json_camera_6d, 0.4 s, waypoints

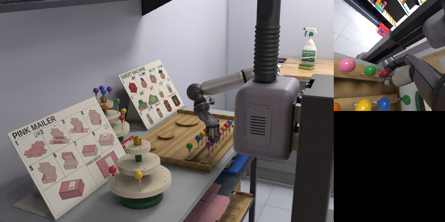R 180 113 1490, 3 95 32, 51 26 -82, 20, tips 13 22 105, 20 55 106, 5 54 106, -8 34 55. Base. Camera 676, -3 -95 -32
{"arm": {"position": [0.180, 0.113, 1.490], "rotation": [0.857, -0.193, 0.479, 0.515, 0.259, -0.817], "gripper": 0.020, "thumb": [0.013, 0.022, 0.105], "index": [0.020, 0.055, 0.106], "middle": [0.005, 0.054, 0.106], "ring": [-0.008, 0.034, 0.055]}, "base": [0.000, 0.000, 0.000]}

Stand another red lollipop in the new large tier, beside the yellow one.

{"arm": {"position": [0.180, 0.096, 1.484], "rotation": [0.857, -0.192, 0.479, 0.515, 0.259, -0.817], "gripper": 0.003, "thumb": [0.015, 0.044, 0.098], "index": [0.019, 0.045, 0.102], "middle": [0.005, 0.046, 0.102], "ring": [-0.008, 0.034, 0.052]}, "base": [0.000, 0.000, 0.000]}
